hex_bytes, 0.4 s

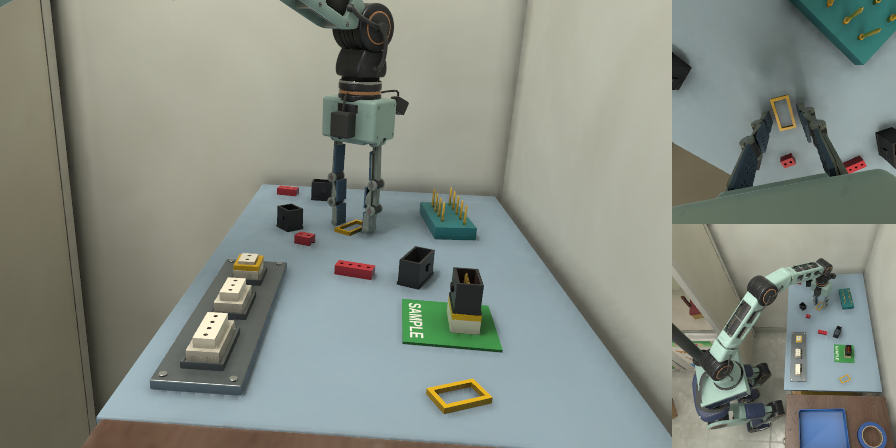R 39 277 876, 0 100 0, 81 0 -59, 45. Base. Camera 301, 1 32 95, 100 -4 0

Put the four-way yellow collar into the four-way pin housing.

7FB80080B800800800F6A800800800
